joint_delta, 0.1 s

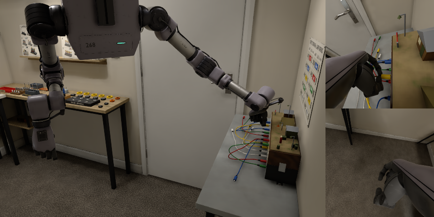R joints -52 1 136 -1 -76 -1, 88 -279 137, -48 -4 -87, 87 1 -49, 10, tips 15 29 108, 22 64 110, 5 43 74, -11 40 66, -27 38 59. L joints -2 48 52 27 -78 145, 208 765 95, 20 14 -97, 94 -32 15, 0, tips 14 -39 108, 21 -53 110, 5 -44 63, -12 -43 56, -28 -40 51. Torso joints 792. Base. Camera 1051 -176 646, -86 36 -35, 40 92 -3

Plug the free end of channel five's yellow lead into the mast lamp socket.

R502498500499499499501t500500500i500500500m500500500r500500500l500500500 L519496482490504490501t503491495i499510493m500500500r500500500l500500500 B500500500
